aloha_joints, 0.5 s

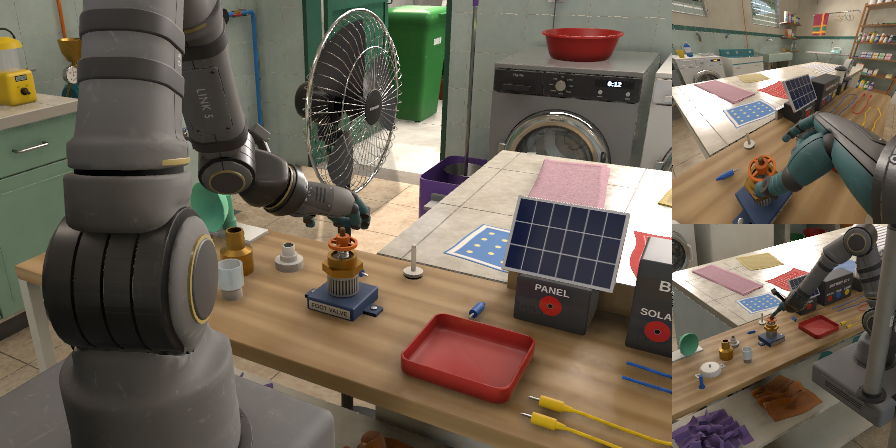R joints -25 14 2 134 81 -41 16, 485 82 146, 63 25 -74, 37 -93 0, 44, tips 13 -1 105, 13 74 105, 5 37 63. Torso joints 575. Base. Camera -226 -348 494, 79 48 -39, 51 -86 -2
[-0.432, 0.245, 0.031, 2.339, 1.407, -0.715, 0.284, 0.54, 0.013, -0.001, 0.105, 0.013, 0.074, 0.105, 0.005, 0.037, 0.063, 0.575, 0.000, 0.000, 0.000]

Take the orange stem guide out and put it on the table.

[-0.431, 0.311, 0.028, 2.300, 1.372, -0.719, 0.327, 0.22, 0.013, 0.018, 0.105, 0.013, 0.058, 0.105, 0.005, 0.037, 0.063, 0.575, 0.000, 0.000, 0.000]
